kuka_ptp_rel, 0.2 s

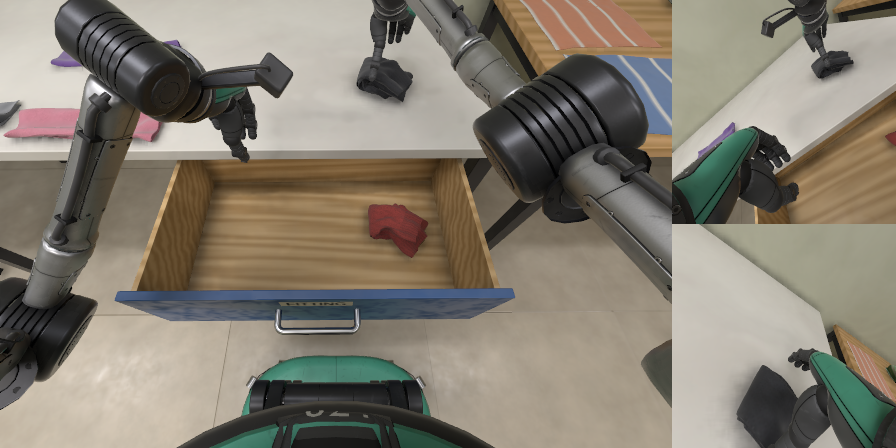R joints 85 -3 -41 31 14 -69 41, 770 -93 858, 1 -1 -100, 96 -27 1, 96, tips 15 -24 116, 21 118 117, 4 118 118, -13 119 114, -28 116 94. L joints 40 29 -26 132 20 -107 39, 481 140 895, 4 0 -100, -100 0 -4, 30, tips 15 -24 125, 21 -70 126, 4 -70 125, -12 -70 122, -28 -72 109. Torso joints 180. Base. Head 0 49. Camera 163 0 1206, 49 0 -87, 0 -100 0

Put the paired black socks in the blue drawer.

R: PTP_REL {A1 -1.13, A2 1.18, A3 -2.68, A4 0.78, A5 2.13, A6 1.16, A7 1.46}
L: PTP_REL {A1 -0.29, A2 0.11, A3 0.02, A4 0.02, A5 -0.04, A6 0.23, A7 0.01}
L: GRIP(30.7)
SET_torso({t1 1.0})
